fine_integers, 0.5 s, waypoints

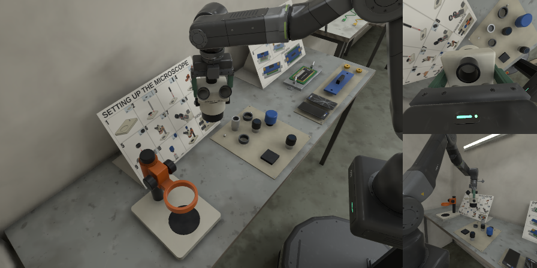R 653 -81 1048, 0 0 -100, -92 -40 0, 96. Base. Camera 443 575 1564, 25 -65 -72, -94 -33 -3
65343,-8055,104779,26232,-17186,7,9598,0,0,0

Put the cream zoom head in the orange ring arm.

64432,10171,109581,29471,-10814,20,8594,6,13,0
